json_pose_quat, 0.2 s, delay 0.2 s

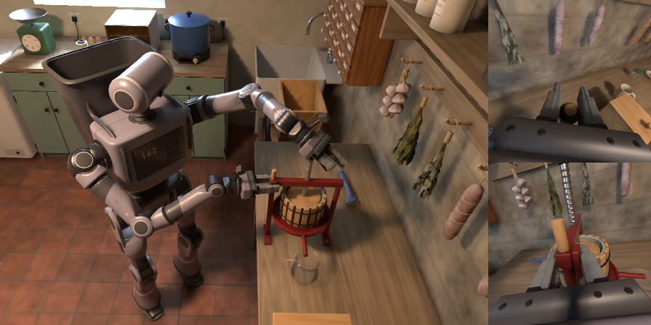R 536 205 299, 58 81 -7, 82 -58 0, 38. L 737 255 482, 88 21 -42, 22 -97 -1, 29. Camera 1098 -531 1195, -52 54 -66, 70 71 3
{"right": {"position": [0.536, 0.205, 0.299], "rotation": [0.312, -0.649, -0.338, -0.606], "gripper": 0.038}, "left": {"position": [0.737, 0.255, 0.482], "rotation": [0.063, -0.838, -0.093, -0.534], "gripper": 0.029}}

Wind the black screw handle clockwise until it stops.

{"right": {"position": [0.537, 0.205, 0.299], "rotation": [0.313, -0.649, -0.338, -0.606], "gripper": 0.000}, "left": {"position": [0.657, 0.196, 0.479], "rotation": [0.066, -0.840, -0.097, -0.530], "gripper": 0.023}}
